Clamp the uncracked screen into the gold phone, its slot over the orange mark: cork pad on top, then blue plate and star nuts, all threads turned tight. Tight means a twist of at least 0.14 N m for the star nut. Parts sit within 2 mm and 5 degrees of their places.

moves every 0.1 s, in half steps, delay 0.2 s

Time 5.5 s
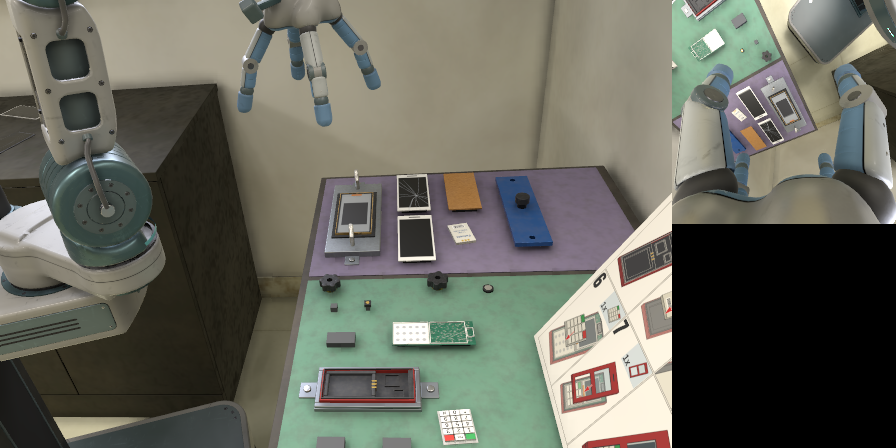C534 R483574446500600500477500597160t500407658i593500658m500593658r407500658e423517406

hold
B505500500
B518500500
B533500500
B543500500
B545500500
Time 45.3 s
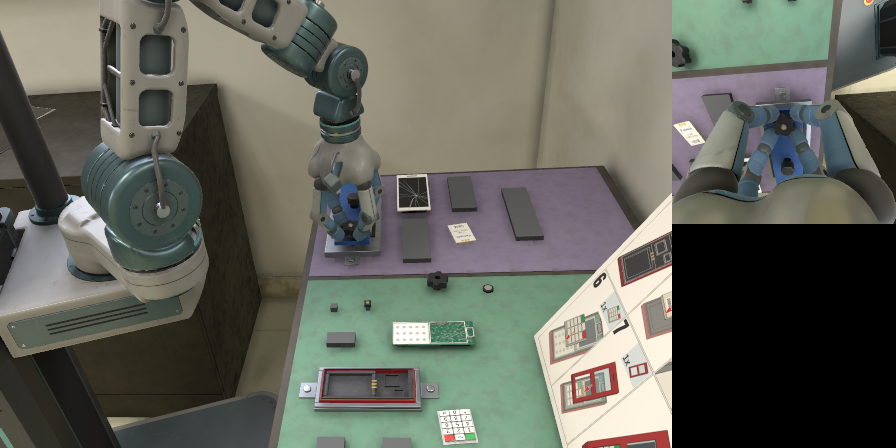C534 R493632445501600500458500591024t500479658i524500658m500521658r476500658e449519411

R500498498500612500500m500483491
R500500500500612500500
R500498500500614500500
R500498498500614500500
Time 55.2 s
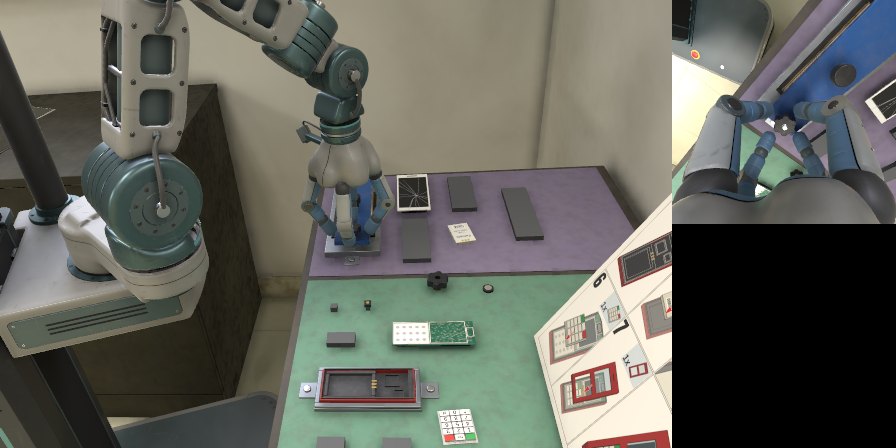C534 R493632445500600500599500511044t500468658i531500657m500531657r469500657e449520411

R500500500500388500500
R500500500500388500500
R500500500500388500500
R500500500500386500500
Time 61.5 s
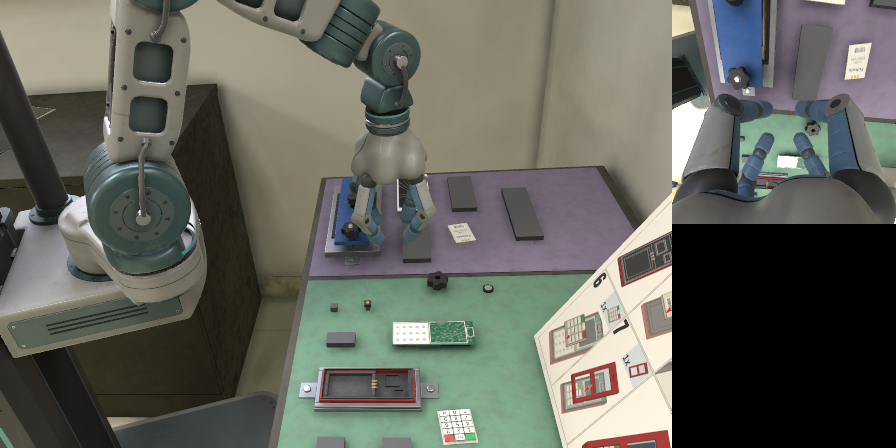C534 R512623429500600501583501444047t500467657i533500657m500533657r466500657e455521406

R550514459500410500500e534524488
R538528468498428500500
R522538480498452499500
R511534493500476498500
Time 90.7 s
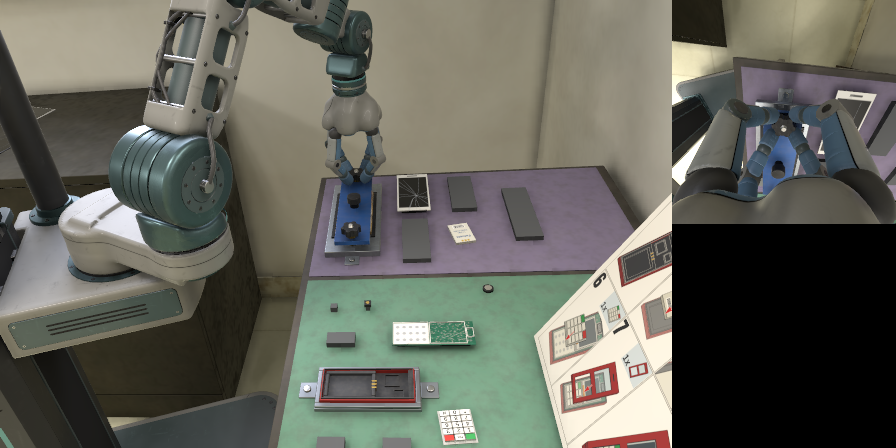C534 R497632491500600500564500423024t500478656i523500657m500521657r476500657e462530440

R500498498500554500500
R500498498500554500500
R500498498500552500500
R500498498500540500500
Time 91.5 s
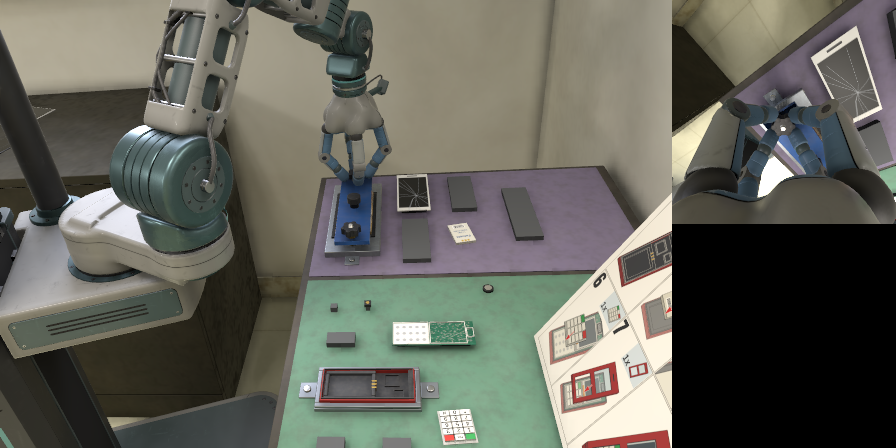C534 R497632490500600500515500401026t500476656i522500657m500521657r477500657e462530440

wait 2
Rt500506498i490499496m500491496r510499496
R500496502t500501499i498500499m500498499r502500499
R500486502t500498500i502500500m500502500r498500500
R500470500t500496500i504500500m500504500r496500500
R496440499t500492500i509500500m500510500r492500500
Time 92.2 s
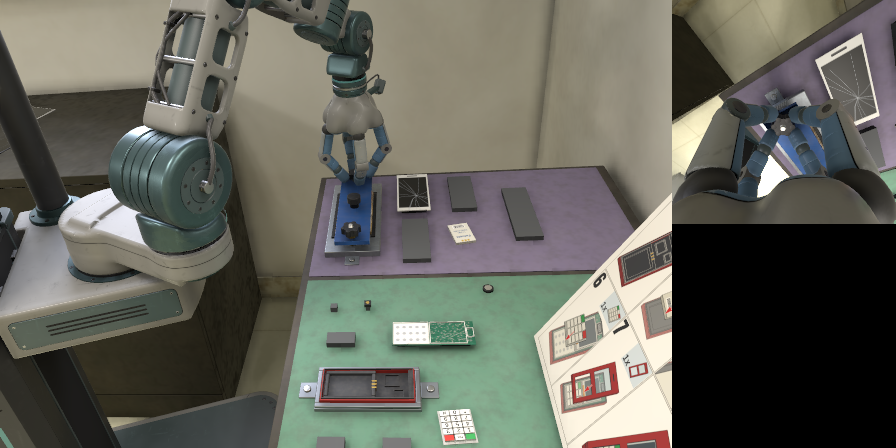C534 R497632490500600500518500402027t500476656i523500657m500522657r476500657e462529439

R490420494t500481501i520500501m500522500r481500500
R479412489500500500500t500484501m500519500
R471418482
R472442484t500496500i506500500
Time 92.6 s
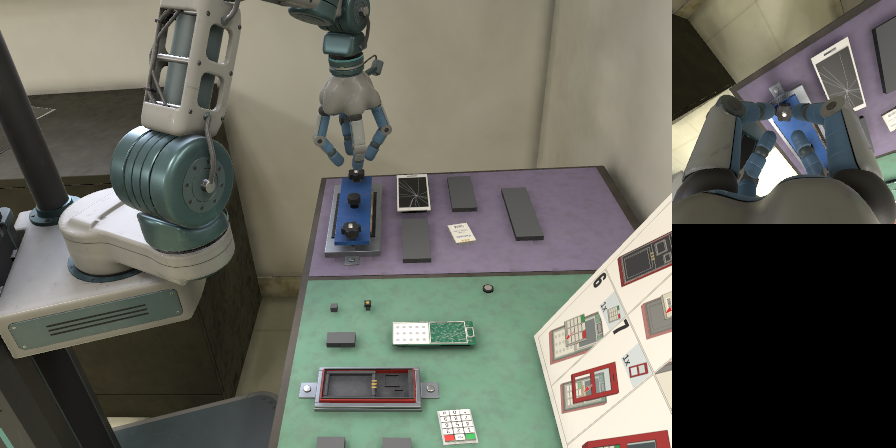C534 R495619490500600500518500402053t500463657i535500657m500535657r465500658e457524433

R479466489m500502500
R490486494
hold
R500500500
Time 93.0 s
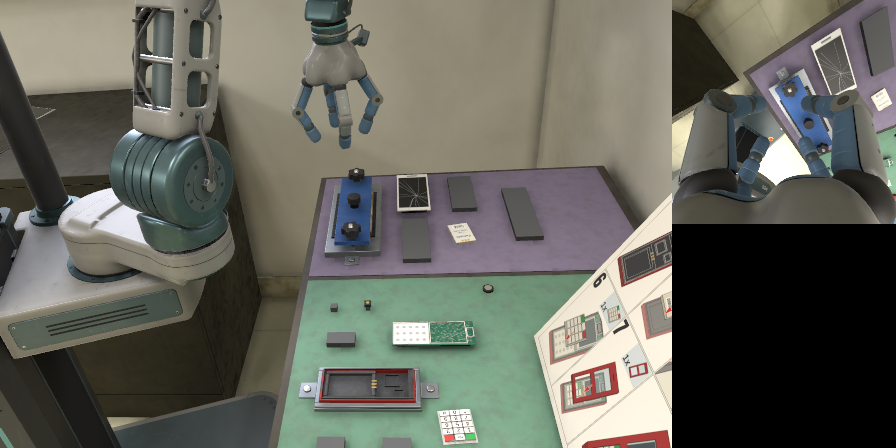C534 R490608487500600500518500402069t500456657i544500658m500544657r456500657e453521428

hold
hold
hold
hold
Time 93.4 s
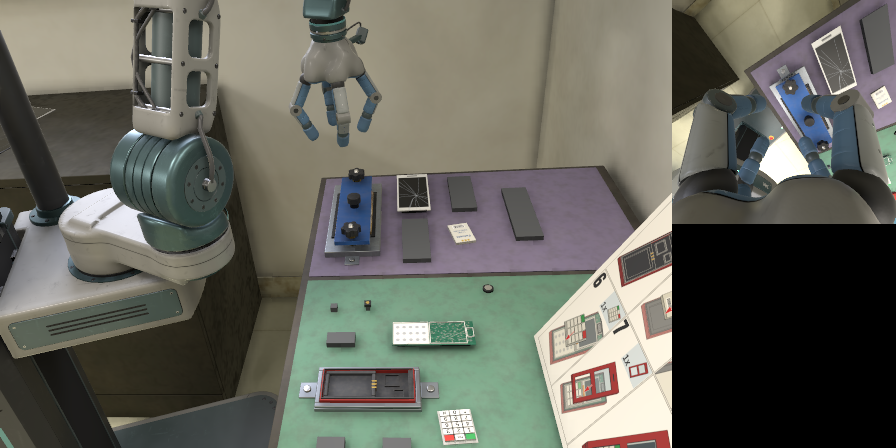C534 R490607487500600500518500402069t500456657i544500658m500544657r456500657e453522428

hold
hold
hold
hold
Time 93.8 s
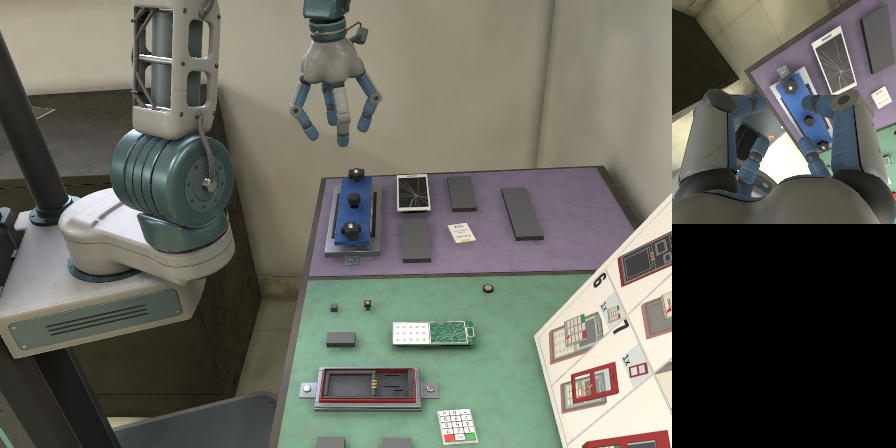C534 R490607487500600500518500402069t500456657i544500658m500544657r456500657e453522428

hold
hold
hold
hold
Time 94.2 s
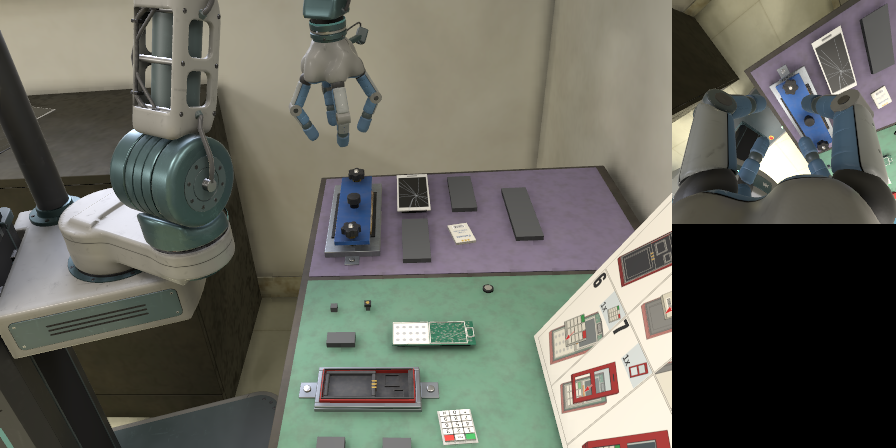C534 R490607487500600500518500402069t500456657i544500658m500544657r456500657e453522428

done
